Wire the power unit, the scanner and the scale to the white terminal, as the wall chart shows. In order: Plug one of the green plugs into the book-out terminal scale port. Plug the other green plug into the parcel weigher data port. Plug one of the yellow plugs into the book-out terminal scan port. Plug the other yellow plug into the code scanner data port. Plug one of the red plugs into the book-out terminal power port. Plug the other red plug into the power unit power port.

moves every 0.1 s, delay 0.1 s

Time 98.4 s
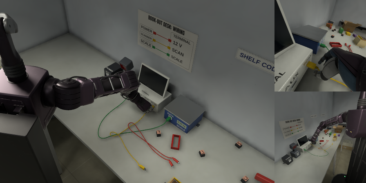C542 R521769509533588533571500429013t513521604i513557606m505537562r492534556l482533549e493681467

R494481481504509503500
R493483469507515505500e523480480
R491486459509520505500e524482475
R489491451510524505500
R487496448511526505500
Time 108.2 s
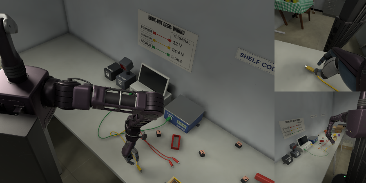C542 R500772420545587479420528447000t514532602i515546603m505537561r492534555l482533550e515670419

R503514491507502490500t499498501i499501501m500500501r500500501l500499500
R500512496505501493500t501512496i501488495m500500499r500500499l500500499
R499509499t499492503i497507503m500500501r500500501l500500501
R499506500t500492503i499508503m500500501
R503505501500500500500t498491503
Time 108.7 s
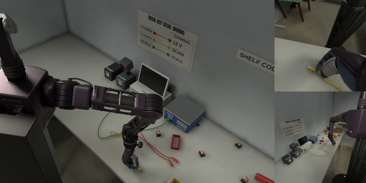C542 R501777417556582485424543452000t515531603i514547604m505537562r492534555l482533549e514673419

R507504503t497492502
R509504504t496494501
R507502505498500503500t496499500
R505501505496500506500t497502500
R504499505494500509500t500504500
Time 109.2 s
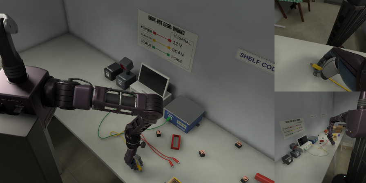C542 R505779419554583484423541451009t512522605i513551605m505537562r492534555l482533550e514674419

R505500504492500511500
R505500504492500513500
R504501504493500512500
R503501503494500510500
R502500502494500509500
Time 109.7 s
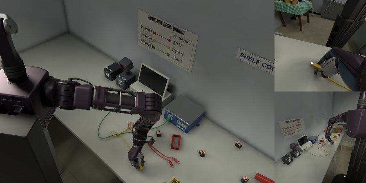C542 R507779420536589473417518448006t512526605i513551605m505537562r492534555l482533550e514675423

R501500502494500509500i500501500
R501500502494500508500
R501501501495500507500
R500500501
Rt501501499
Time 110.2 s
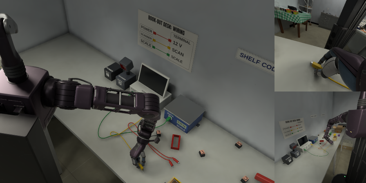C542 R507780421523591465415501447006t512526605i513552605m505537562r492534555l482533550e512680427

hold
hold
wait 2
R498497500500501500500
R498495499500502500500
R498495499500502500500
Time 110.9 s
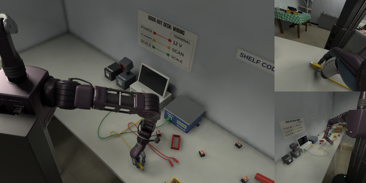C542 R507779421523591465415501448005t513527604i513552605m505537562r492534555l482533550e512679426

hold
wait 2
Rt500503500i500496500
hold
Rt500500501i500499499
Rt500504499i501495498m500500499
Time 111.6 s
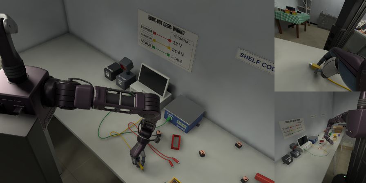C542 R507778421522591464414501449002t513529604i513550606m505537562r492534555l482533550e512679426

Rt501510497i502490497m500500497r500500498l501500498
Rt501513495i502487496
R499499500501500497500m500500497r500500497
R497499499505500491500t501512496m500500497l501500498
R496499498508500486500i502488495r500500498
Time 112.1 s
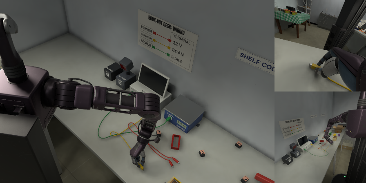C542 R507778420524591465414502449000t513530604i514548605m505537559r492534553l483533548e513678426

R494499497510500484500m500500497r500500498l500500498
R494500497510500484500r500500498l500500498
R494500498511500484500
R495500498511500483500m500500498r500500498l500500498
R495500497510500483500
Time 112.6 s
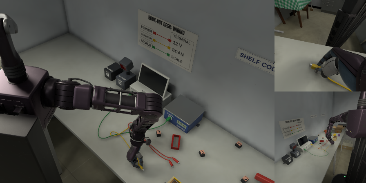C542 R506778420548585479419533451000t513530604i514547605m506537556r492533550l482533545e514673420

R495501498508500487500
R497500500505500493500m500501498r500501499l500501499
hold
hold
hold
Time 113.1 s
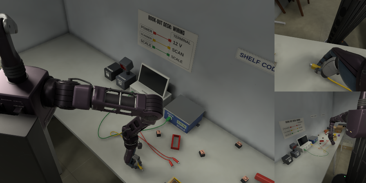C542 R505778419562577488427552456000t513530604i514547605m506538553r492534548l482534543e514673418

R498498500t501506498i501494498
R496496499t501500500i500499500
R495497498499500502500t500498500i500502500
R496499498497500504500t500496500i500504500
R498501499494500508500t500491500i500510500m500499502r500500502l500500501
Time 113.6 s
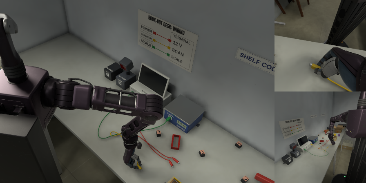C542 R504777419561578488426551456003t513528604i513549605m506538553r492534548l482534543e515673418

R500501500492500512500i499510500m500499503r500500503
R501501502491500515500i499507500m500499506l500499504
R502501503492500514500t500498500m500499506
R500501502494500509500m500500506r499500502
Rm500500502
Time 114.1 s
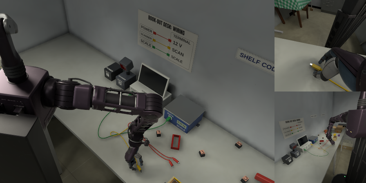C542 R504778419543587477418528450016t513519604i513559605m506536559r492534551l482533547e514674420

R499500500499500501500m500500502l500500501
Rr500500502l500500501
Rl500500501
R499499500501500499500t500504500i500496500r500500503l501500502
R501497501504501494500
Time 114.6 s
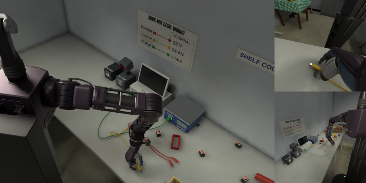C542 R504778419542588476417525450016t513519604i513559605m506536562r492534554l482533548e514674421

R502495501506501489500t500504500i500496500
R498495499508501486500t500504500i500496500
R493496497508500486500
R490498495506500491500t500504499i501495499
R490500495504500495500t501517494i503483494m500500498r500500498l500500498
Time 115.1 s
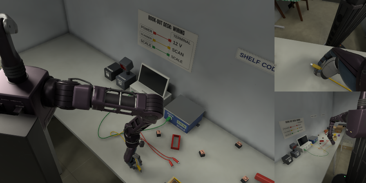C542 R503776418558580485424547455006t513526604i513552605m506536562r491534556l482533550e515672418

R493500497t500505499i501495499m499500500r500500499l499500500
Rt501513495i502488495m500500499r500500498l500500499
Rt500495502i499505502m500500501r500500501l500500501
Rt499493503i498508503m500500501
hold
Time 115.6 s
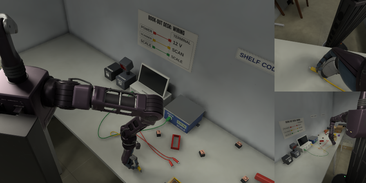C542 R501777417560579486425549456000t513533602i514545603m505536561r491534555l482533549e515672417

hold
Rt500498500
Ri500501500
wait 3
R499502500496500505500
R499504500493500509500
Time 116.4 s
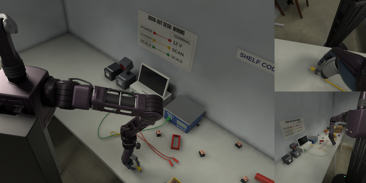C542 R501777417560579486425549456005t512526604i513552606m505536562r491534555l482533550e515672417

R499505501495500508500
R500504502
R502504502500500500500t499503500
R505503502t498506499
R506502503499500501500t498507499
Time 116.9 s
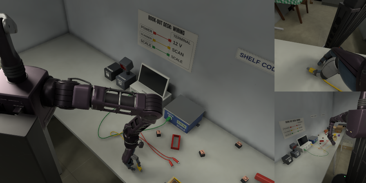C542 R501778418553583481421540453010t514522605i513552606m505536562r491534555l482533550e514674419

R507502504498500503500t497507499
R507502504496500506500t497507499
R506503503495500509500
R506503503493500512500
R505502504492500513500t498506498
